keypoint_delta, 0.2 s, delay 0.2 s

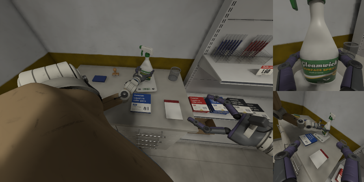R 245 314 185, -55 30 78, 72 -30 63, 105, tips 0 -61 146, 0 60 147. L 73 449 614, 48 4 88, 88 0 -48, 94, tips 0 57 146, 0 -53 147. Camera 585, 0 76 65, 100 0 0

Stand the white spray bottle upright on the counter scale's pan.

R500500500497501497503498503t500500500i500500500 L500510499485501509511501493t500460495i500557485
